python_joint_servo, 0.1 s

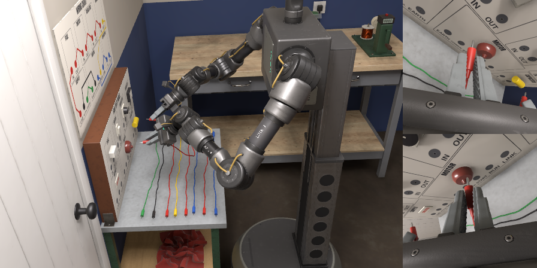R joints 35 29 -53 110 -20 -61 -68, 602 -105 218, 77 28 -57, -15 -79 -59, 11. L joints 33 23 -49 110 -22 -68 -74, 603 88 226, 77 -23 -59, 17 -82 54, 11. Torso joints 877. Base. Camera 357 1449 1128, 2 -84 -54, -100 0 -5
right.servo_j([0.612, 0.506, -0.927, 1.927, -0.357, -1.065, -1.184])
right.gripper.move(0.011)
left.servo_j([0.581, 0.402, -0.847, 1.921, -0.390, -1.193, -1.287])
left.gripper.move(0.011)
torso.move(0.877)
base.move(0.000, 0.000, 0.000)

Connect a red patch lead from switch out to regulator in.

right.servo_j([0.642, 0.487, -0.874, 1.883, -0.491, -0.911, -1.121])
right.gripper.move(0.000)
left.servo_j([0.561, 0.395, -0.747, 1.887, -0.518, -0.991, -1.241])
left.gripper.move(0.000)
